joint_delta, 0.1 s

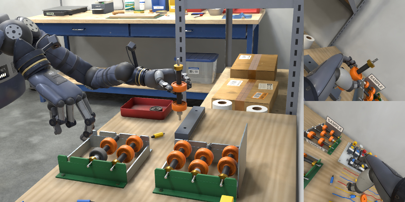R joints 108 80 -92 120 71 -80 54, 488 -372 203, -1 0 -100, 97 -24 -1, 54, tips 14 12 124, 24 80 125, 6 82 125, -10 40 66, -21 39 60. L joints 40 32 -47 106 -5 -41 136, 662 61 170, 56 -81 -15, -83 -56 -3, 41, tips 15 -18 124, 24 -74 125, 6 -74 125, -10 -41 58, -21 -40 53. Torso joints 626. Base. Camera 805 -1070 523, -19 92 -33, 98 18 -4

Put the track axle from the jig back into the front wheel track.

R501501500500501499500501t500500500i500500500m500500500r500500500l500500500 L568530428564590409408485t502478495i499511498m500511497r500500499l500500499 B500500500
